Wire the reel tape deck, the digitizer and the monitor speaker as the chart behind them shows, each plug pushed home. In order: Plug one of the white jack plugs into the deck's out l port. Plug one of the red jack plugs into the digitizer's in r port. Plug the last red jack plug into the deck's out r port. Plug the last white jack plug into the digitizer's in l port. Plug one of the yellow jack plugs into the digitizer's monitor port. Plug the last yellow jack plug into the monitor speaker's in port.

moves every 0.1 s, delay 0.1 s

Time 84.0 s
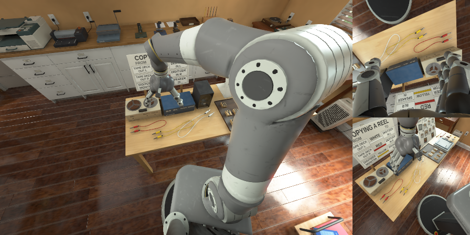C556 R483628363500600500402500518152t500408676i530590678m500590678r470590678e533528283

hold
Ri500503499r500503499
Ri500513494r500513494
Ri500520490r500520490
Ri500528483r500528483
Ri500522485r500522485
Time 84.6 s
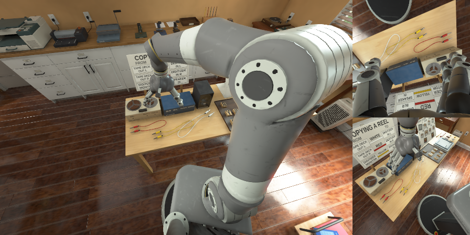C556 R483628363500600500402500518152t500408676i530605671m500590678r470605671e533528283

Ri500512491r500512491
Ri500506494r500506494
hold
Rt500501500m500499500
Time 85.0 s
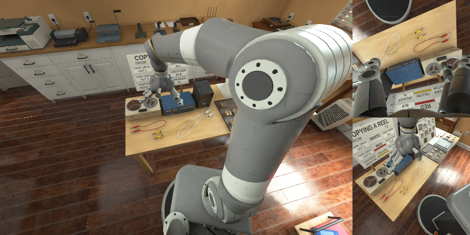C556 R483628363500600500402500518152t500407676i530622660m500590678r470622660e533528283

R505499502t500509500m500491500
R513499506t500512500m500488500
R523506510502499501500t500511500m500489500
R532517514505499502500t500509499m500490499
